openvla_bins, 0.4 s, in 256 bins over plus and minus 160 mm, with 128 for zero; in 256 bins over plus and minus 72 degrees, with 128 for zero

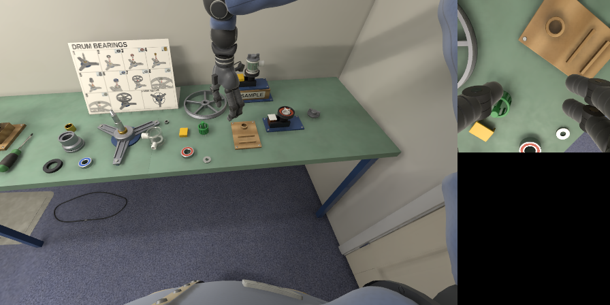R -12 -171 760, 0 64 77, 61 61 -51, 68, tips 0 -46 176, 15 45 178, -15 45 178. Base. Camera 605, 0 -64 -77

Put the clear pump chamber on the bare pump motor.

55 140 120 128 125 124 114 128 128 128 128 128 128 128 128 128 128 128 128
